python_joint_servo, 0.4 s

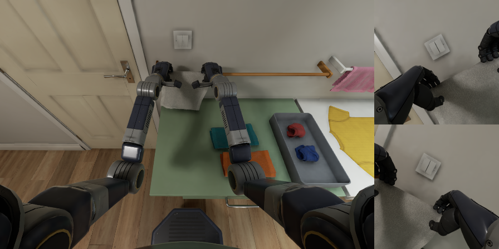R joints -10 36 2 69 0 -31 9, 727 -83 1079, 58 20 -79, 81 -1 59, 28, tips 15 24 124, 21 69 126, 4 65 123, -12 64 120, -27 72 109. L joints -8 37 -1 68 2 -30 9, 730 83 1081, 58 -21 -78, -80 -1 -60, 31, tips 14 -24 125, 21 -70 126, 4 -71 125, -12 -71 122, -27 -73 109. Torso joints 709. Base. Head 0 55. Camera 98 0 1559, 58 0 -82, 0 -100 0
right.servo_j([-0.178, 0.634, 0.028, 1.196, 0.007, -0.540, 0.151])
right.gripper.move(0.028)
right.move_thumb(0.015, 0.024, 0.124)
right.move_index(0.021, 0.069, 0.126)
right.move_middle(0.004, 0.065, 0.123)
right.move_ring(-0.012, 0.064, 0.120)
right.move_little(-0.027, 0.072, 0.109)
left.servo_j([-0.141, 0.643, -0.025, 1.181, 0.031, -0.528, 0.166])
left.gripper.move(0.031)
left.move_thumb(0.014, -0.024, 0.125)
left.move_index(0.021, -0.070, 0.126)
left.move_middle(0.004, -0.071, 0.125)
left.move_ring(-0.012, -0.071, 0.122)
left.move_little(-0.027, -0.073, 0.109)
torso.move(0.709)
base.move(0.000, 0.000, 0.000)
head.move(-0.001, 0.961)

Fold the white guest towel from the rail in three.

right.servo_j([-0.160, 0.737, 0.023, 1.101, 0.047, -0.695, 0.134])
right.gripper.move(0.035)
right.move_index(0.021, 0.070, 0.126)
right.move_middle(0.003, 0.077, 0.127)
right.move_ring(-0.014, 0.078, 0.124)
right.move_little(-0.027, 0.073, 0.109)
left.servo_j([-0.137, 0.735, -0.022, 1.112, 0.050, -0.686, 0.170])
left.gripper.move(0.032)
left.move_thumb(0.015, -0.025, 0.125)
left.move_middle(0.004, -0.071, 0.126)
left.move_ring(-0.012, -0.070, 0.121)
base.move(0.001, 0.000, 0.001)
